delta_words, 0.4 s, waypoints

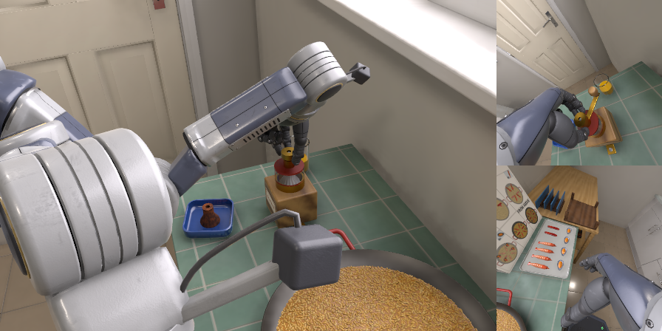R -25 354 94, 25 95 19, 1 19 -98, 96, tips 15 -12 123, 21 106 124, 4 106 125, -13 107 122, -28 104 102. L 38 481 700, 1 100 0, 45 0 -89, 28, tips 15 -25 124, 24 -67 125, 6 -68 125, -9 -40 66, -21 -39 60. Base. Camera 633, -5 58 81, 100 8 0

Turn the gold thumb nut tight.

R right 0 tipaway 0 L near 1 cw 3 close 8t501494499i499505499m500504498r500500500l501500500 B500500500
